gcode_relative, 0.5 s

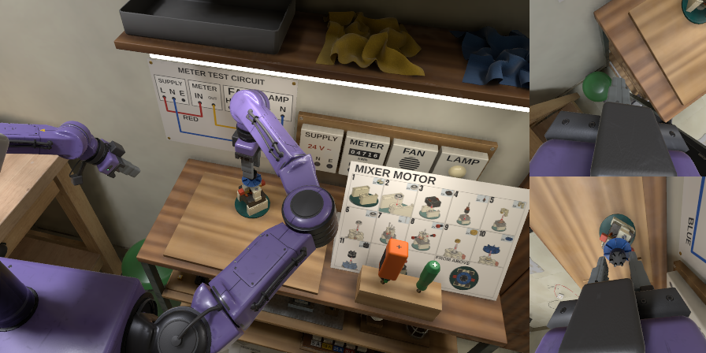R 584 -256 173, 0 0 -100, 98 -21 0, 38. L 560 83 127, 36 -40 -84, -75 -66 0, 0. Base. Camera -128 -403 947, 66 10 -74, 16 -99 0

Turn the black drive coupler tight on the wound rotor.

T1 G91 G1 X0.1 Y0.5 Z4.0 A0.1 B0.1 C45.2 S37.7
